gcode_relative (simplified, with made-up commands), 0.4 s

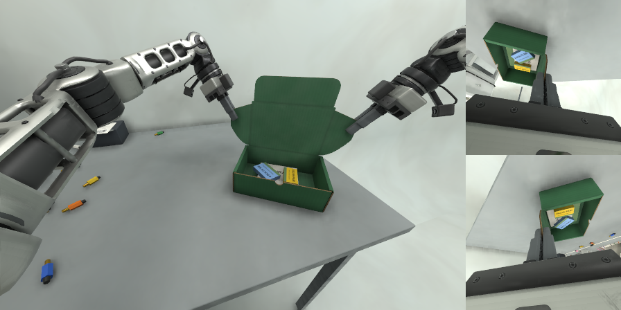R 591 -158 176, -1 54 -84, -100 0 1, 2. L 585 172 178, 1 -54 -84, 100 4 -1, 2. Base. Head 18 34. Camera 124 27 348, 79 26 -55, 31 -95 0

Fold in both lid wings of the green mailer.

T1 G91 G1 X-18.2 Y3.3 Z-0.1 A0.5 B-1.2 C-18.6 S0.1
T2 G91 G1 X-18.1 Y-3.5 Z-1.1 A-0.9 B-1.3 C18.0 S0.3
